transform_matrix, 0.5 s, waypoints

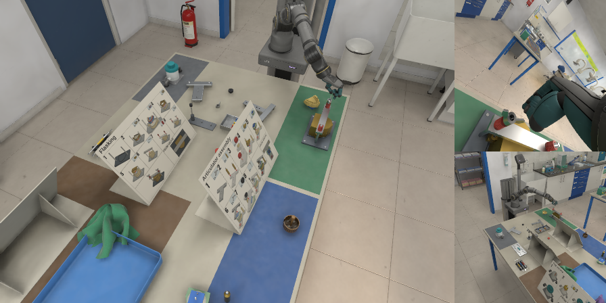R 547 382 169, 5 17 -98, 24 95 17, 0, tips 19 37 68, 14 40 105, 5 36 63. Base. Camera 1676 360 1032, -58 -26 -77, -40 92 -1
matrix: -0.969 0.244 0.049 0.547 0.248 0.954 0.168 0.382 -0.005 0.175 -0.985 0.169; gripper: 0.000; thumb: 0.019 0.037 0.068; index: 0.014 0.040 0.105; middle: 0.005 0.036 0.063
base: 0.000 0.000 0.000

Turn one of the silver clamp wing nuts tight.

matrix: -0.969 0.242 0.047 0.558 0.247 0.954 0.170 0.364 -0.004 0.176 -0.984 0.147; index: 0.014 0.041 0.105
